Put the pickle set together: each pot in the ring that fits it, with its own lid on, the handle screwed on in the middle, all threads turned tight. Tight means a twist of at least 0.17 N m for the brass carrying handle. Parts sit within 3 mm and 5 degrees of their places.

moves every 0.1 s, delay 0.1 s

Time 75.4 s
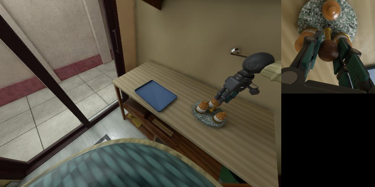C547 R622607341499600500400499493031e669545230

R500504500499537500500
R500504499499545500500
R500504499499549500500e499495499
R500504499498552500500e498495502
R500504500498552500500e497493503
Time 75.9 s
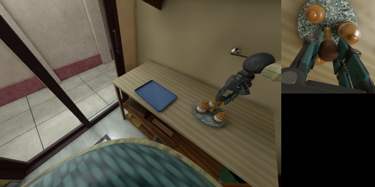C547 R622607341499600501421498562031e668542230

R500504500498553500500e497491502
R500504499498553500500e497491501
R500504500498553500500e496490503
R500504500498552500500e496491503
R500504500498552500500
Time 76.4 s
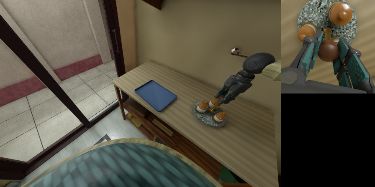C547 R622607341499600502509498600031e667536230

R500504500497553500500
R500504500497553501500
R500504500498553501500
R500504500498553501500e496491503
R500504500498552501500e496491503
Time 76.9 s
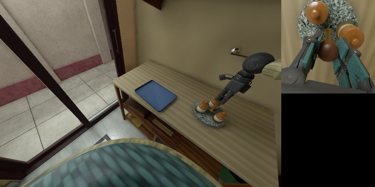C547 R622606341500600501588500547031e664529230

R500504500498553501500e496490502
R500504500499552501500
R500504500499553501500
R500504500499552501500
R500504500499552501500
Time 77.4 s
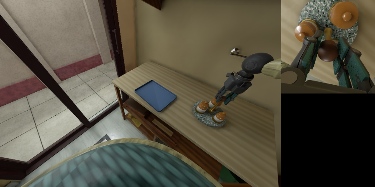C547 R622607341500600501582501443031e660521231

R501504499499552501500e493488502
R500504500499553500500e493488503
R500504500499553500500
R501504499499552500500
R501504499498552500500
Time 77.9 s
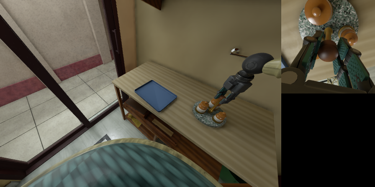C547 R622607341499600501507501400031e657514231

R500504500498553500500
R501504499498555500500
R501504499498548500500
R501504499498536500500e490489506
R501504499498525500500
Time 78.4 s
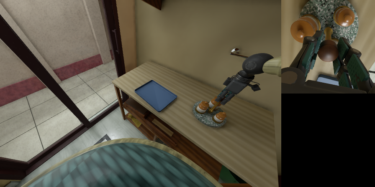C547 R622607341499600501424500435031e650503233

R501504499498517501500
R500504499498509501500
hold
hold
R501504499499501501519
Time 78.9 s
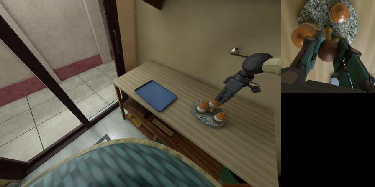C547 R622607341499600501412500452031e647500234

R500504499
hold
hold
R499499500500495500500
R500500501500483500500
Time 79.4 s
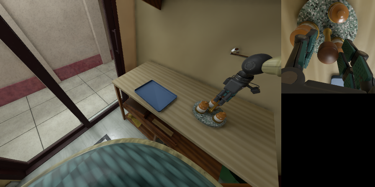C547 R622608341499600500412499452050e647501234

R500500500500469500500
R499500500500457500500
R499499500501449500500
R500500500501447500500
R500500500501448500500e514522496
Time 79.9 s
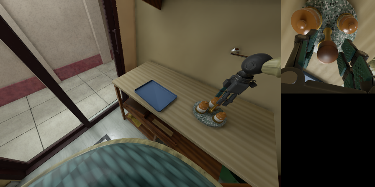C547 R622608341499600500477500403050e654510232

R500500500500448501500
R500500500500448501500
R499499501501448500500
R499499500501448500500
R500500500501449500500
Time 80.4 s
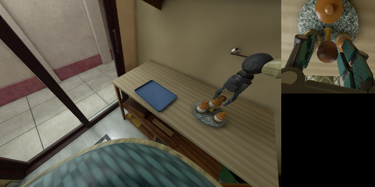C547 R622607341499600500561501421050e658518231

R500501499500448501500
R499500500500448501500e508517499
R499499501501449500500
R499499501501449500500
R500500500501448500500
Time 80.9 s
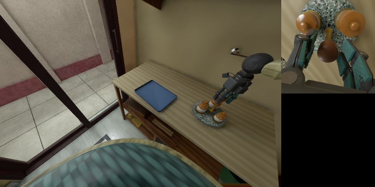C547 R622607341499600500600501508050e662526230

R500500500501449501500
R500500500500449500500e505514501
R499499500500448500500
R499500500501448500500
R500500500501449500500
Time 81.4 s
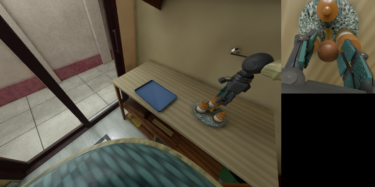C547 R622607341499600500547501588050e665533230

R499500500500449500500
R499499501500448501500e504512500
R499499501500448501500
R500500500501448500500
R500500500501448500500
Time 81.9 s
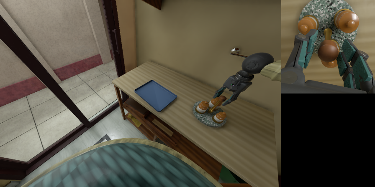C547 R622607341499600500452500588050e667539230

R500500500500449500500
R500499500501449500500e503511500
R499499500501450500500
R499500500500457500500
R499500500500465500500
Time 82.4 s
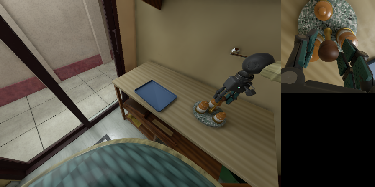C547 R622607341499600500401499511050e668544230

R499500500500479500500
hold
R500500501500499500500
R500500501500500500460
R499499500500500500460
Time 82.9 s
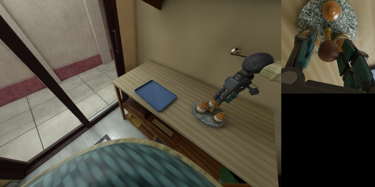C547 R622607341499600500401499485050e669545231

R499499500500500500460
R500500500500500500468
R500500500500503500500
R500500500500518500500
R500500500500536500500e499496499
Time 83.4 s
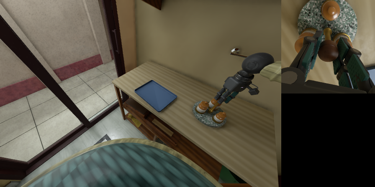C547 R622607341499600500400499491031e669545230

R500500500500546500500
R500500500499550500500
R500500500499552500500e498493500
R500500499499552499500
R500500499499552500500
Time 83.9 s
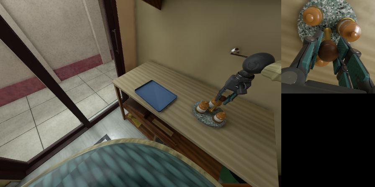C547 R622607341498600501432498573031e668541230

R500500500498551500500
R500500499498552500500e497491502
R500500499498552500500
R500500499497551500500
R500501499497552500500
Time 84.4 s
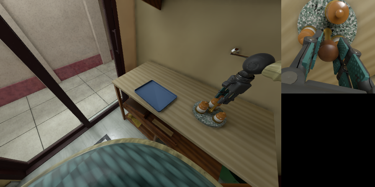C547 R622607341499600502523499597031e666536229

R500501499497552500500e496490503
R500501499497552500500
R500501499498552501500
R500501499498552501500
R500501499498552501500
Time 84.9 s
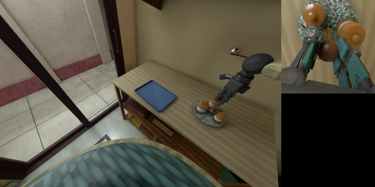C547 R622607341500600501597500524031e663528230

R500501499498552501500e495490501
R500501499499551501500
R500501499499552501500
R500501499499552501500
R500501499499552500500e494487502
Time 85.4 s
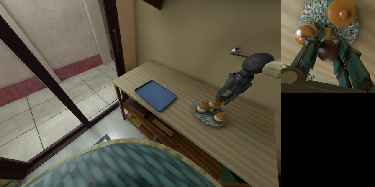C547 R622607341499600501579501439031e661522230

R500501500499551500500
R500501500498552500500
R500501500498552500500
R500501499498551500500
R500501499498551500500
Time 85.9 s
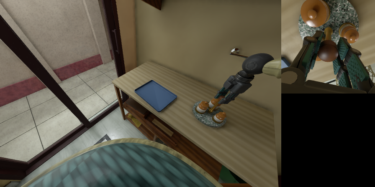C547 R622607341499600501493501400031e656514231

R500501500498551500500e487483507
R500502500497548500500
R500501499497536500500
R500501500498521500500
R500501500498510501500
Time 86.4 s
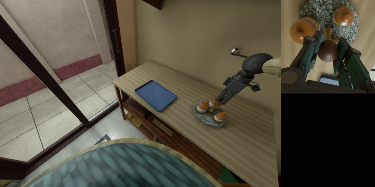C547 R622607341499600501422500437031e650504233

hold
R500501500499500501500
hold
R500501500499500501519
hold
R500501500
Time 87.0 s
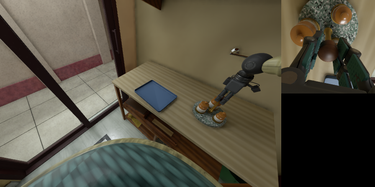C547 R622607341499600500419500442041e649503234

hold
R499499500500499500500
R499499500500492500500
R500500500500482500500
R500500500500467500500
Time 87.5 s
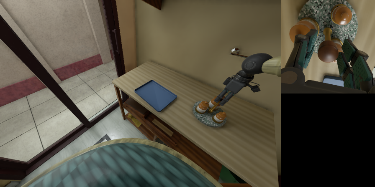C547 R622607341499600500422499438050e649503234

R499500500501454500500e514520496
R500500500501449501500
R500500500500448501500
R500500500501448500500
R499500500501448500500
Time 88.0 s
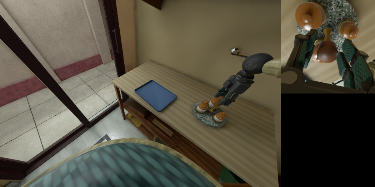C547 R622607341498600500493500400050e655513232

R499499500501448500500
R500500500500449500500e510519499
R500500500500448500500
R499501501501448501500
R499500500501449501500
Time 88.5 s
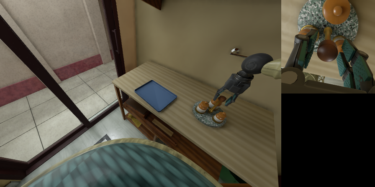C547 R622607341499600500580500440050e661522231

R500499500501449500500
R499500500501448500500
R499500500500448500500
R500500500500448500500e505515501
R500500501500448501500
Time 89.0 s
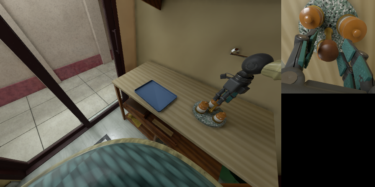C547 R622607341499600500590501544050e664531230

R500500500501448501500
R499499500501449500500
R499500500501448500500
R499500501500449500500e504512501
R500500500500449500500
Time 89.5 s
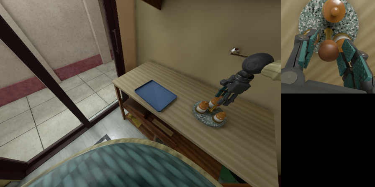C547 R622607341499600500512500599050e667537230

R500500500501449500500
R499499500501448501500
R499500500500448500500
R500500500500448500500e503511500
R500499500501449500500
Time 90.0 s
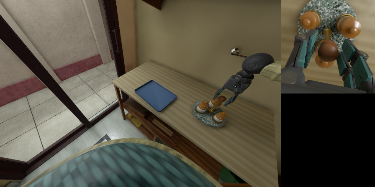C547 R622607341499600500431499572050e668541230

R500500500501450500500
R499500500500455500500
R499500501500466500500
R499500501500477500500
hold
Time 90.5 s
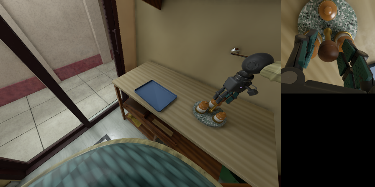C547 R622607341499600500400499490050e669545230

R500500500500498500500
hold
R499499500500500500460
R499499500500500500460
R499500500500500500460
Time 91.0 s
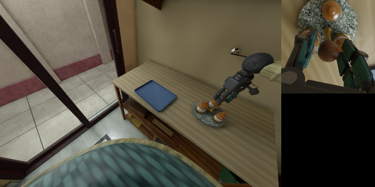C547 R622607341499600499401499485036e668545231

R500500500500500500463
hold
hold
R500500500500509500500e501503499
R500500500500528500500
R500500500500542500500
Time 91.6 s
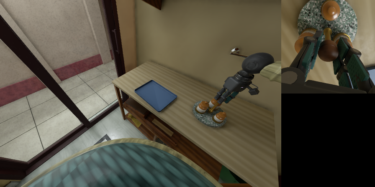C547 R622607341499600500400499497031e669545230

R500501500499548500500
R500501500499550500500
R500501499499550500500e498493500
R500501499499551499500
R500501500498552500500
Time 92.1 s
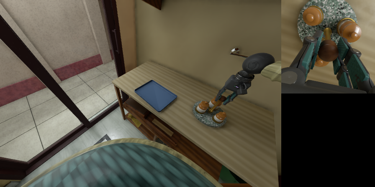C547 R622607341499600501430499571031e668541230

R500501500498551500500e497492502
R500501499498551500500
R501501499498552500500
R500501500497552500500
R500501500497552500500e496490504
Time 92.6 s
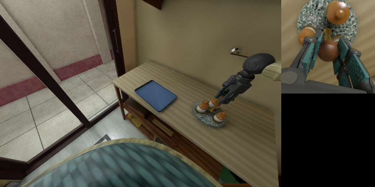C547 R622607341499600502531499595031e666534229

R500501499497552500500
R500501499498552500500
R500501500498552501500
R500501499498552501500e496491502
R500501499498552501500
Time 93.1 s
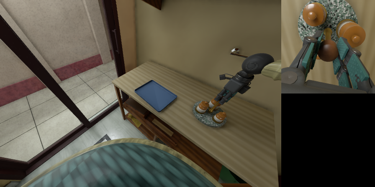C547 R622607341500600501594500535031e664529230

R500501499498552501500
R500502499499552501500
R500502499499552501500
R500502499499551500500e494488501
R500502499499551500500
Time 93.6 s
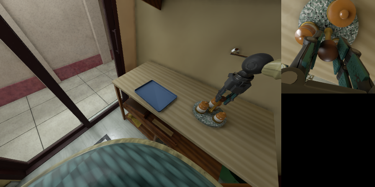C547 R622607341499600500580501440031e661522230

R500502499499552500500
R500502499498552500500
R500502500498552500500
R500502500498552500500e490484505
R500502499498552500500
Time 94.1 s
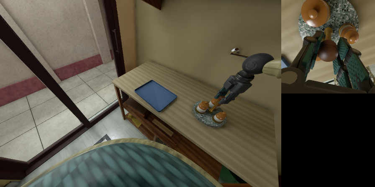C547 R622607341499600501495501400031e656513231

R500502499498549500500
R500502500497544500500
R500502500497530500500
R500502500498516501500
R500502499499506501500
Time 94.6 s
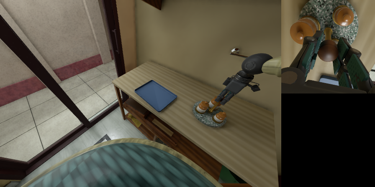C547 R622607341500600501421500439031e650504233

R500502500499502501500
hold
hold
R500502500499499501519
hold
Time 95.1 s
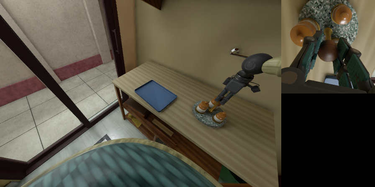C547 R622607341499600501419500442031e649503233

hold
hold
R499499500500497500500
R499499500500488500500e505507498
R499500500500477500500
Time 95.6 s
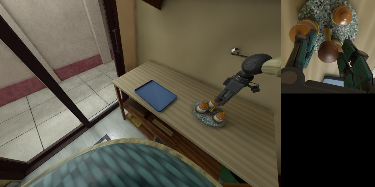C547 R622608341499600500422499438050e650504234

R500500500500463500500
R500500500501453500500
R499500500501449501500
R500500500500449501500
R500500501500448500500e512520498
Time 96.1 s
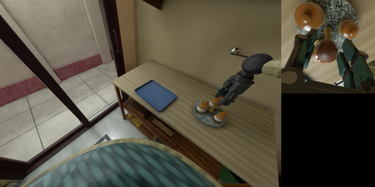C547 R622608341499600500489500401050e655512232

R499500501501448500500
R499500500501448501500
R500499499501449501500
R500500499501449500500
R499500500501448500500
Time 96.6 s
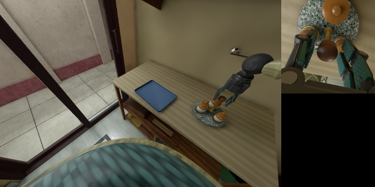C547 R622607341498600500578501437050e660522231

R499500501500449500500e507516500
R500500501500448500500
R500500500501448500500
R499499500501448501500
R499500500500449500500
